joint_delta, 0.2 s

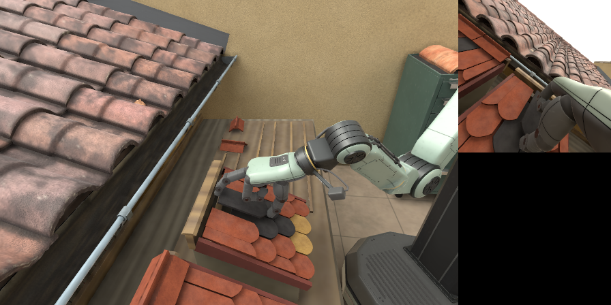R joints -13 30 103 -27 -81 24, 771 70 1018, 33 -12 -94, 88 -31 35, 72, tips 19 7 149, 27 50 76, 5 146 146, -13 45 71. Torso joints 604. Base. Camera 862 491 1468, -10 -83 -55, -98 18 -10

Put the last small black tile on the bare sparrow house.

R502495492501514505485t500507500i500500500m500494502r500500500 B500500500
